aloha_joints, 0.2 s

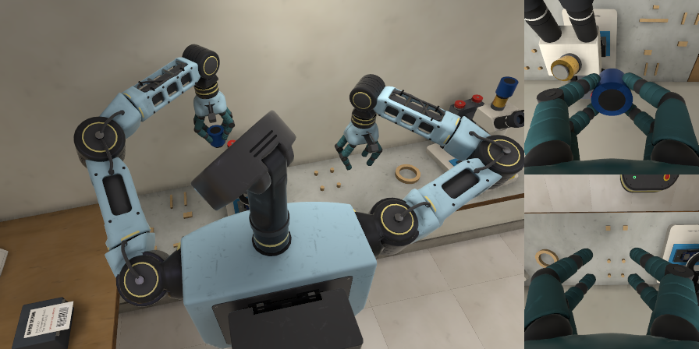R joints 109 77 -92 123 102 -101 -43, 382 -299 1118, 0 0 -100, 0 100 0, 42, tips 18 -29 131, 19 29 131, -19 29 131, -19 -29 131. L joints 124 17 -109 74 123 -93 -38, 507 70 1197, -1 0 -100, 0 100 0, 24, tips 20 20 130, 19 -20 131, -19 -18 130, -19 19 130. Torso joints 756. Base. Camera -309 41 1875, 68 -7 -73, -19 -98 -8
[2.173, 0.303, -1.906, 1.286, 2.154, -1.619, -0.669, 0.21, 0.020, 0.020, 0.130, 0.019, -0.020, 0.131, -0.019, -0.018, 0.130, -0.019, 0.019, 0.130, 1.896, 1.343, -1.598, 2.141, 1.788, -1.767, -0.751, 0.38, 0.018, -0.029, 0.131, 0.019, 0.029, 0.131, -0.019, 0.029, 0.131, -0.019, -0.029, 0.131, 0.756, 0.000, 0.000, 0.000]

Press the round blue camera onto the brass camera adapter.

[2.178, 0.138, -1.862, 1.152, 2.197, -1.652, -0.617, 0.08, 0.018, -0.011, 0.114, 0.021, 0.025, 0.099, -0.017, 0.025, 0.100, -0.017, -0.024, 0.100, 1.895, 1.344, -1.598, 2.141, 1.788, -1.765, -0.752, 0.38, 0.018, -0.029, 0.131, 0.019, 0.029, 0.131, -0.019, 0.029, 0.131, -0.019, -0.029, 0.131, 0.757, 0.000, 0.000, 0.000]
